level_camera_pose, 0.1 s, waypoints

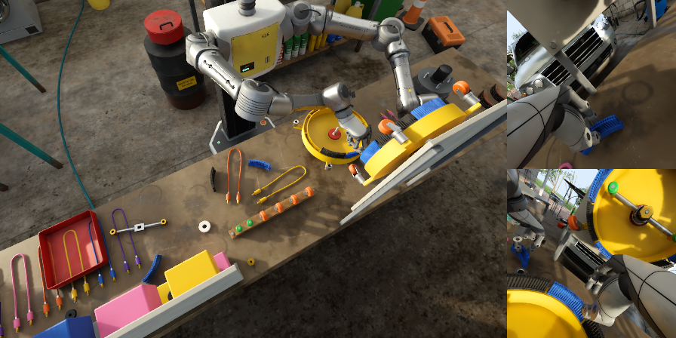R 416 867 533, 18 96 -21, 56 -28 -78, 28, tips 15 29 134, 26 73 135, 7 73 135, -11 43 68. L 696 980 564, 0 100 0, -19 0 98, 8, tips 16 -35 134, 26 -59 136, 7 -59 135, -11 -43 71. Base. Camera 1024, 0 90 44, 100 0 0
R604717383518596479556472422028t500500500i500500500m500500500r500500500 L674745391500600500481500598008t500500500i500500500m500500500r500500500 B500500500

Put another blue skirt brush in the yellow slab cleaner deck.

R577714378518597486571477433028t500499500r500500501 L674745391500600500481500598000t502478493i498508496m499511495r500500497
